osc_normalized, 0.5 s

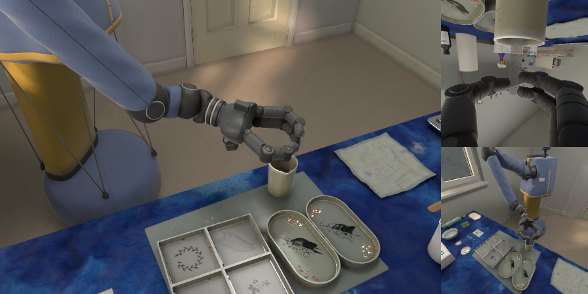R 895 -533 956, 98 -15 -13, 16 99 0, 12, tips 0 -18 158, 15 16 160, -15 16 160. Camera 883 -1169 1496, -18 72 -67, 97 24 0

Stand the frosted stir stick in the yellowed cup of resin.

[-0.069, 0.015, 0.014, 0.000, 0.000, 0.000, 0.75, 0.000, -0.046, 0.014, 0.000, 0.042, 0.008, 0.000, 0.042, 0.008]
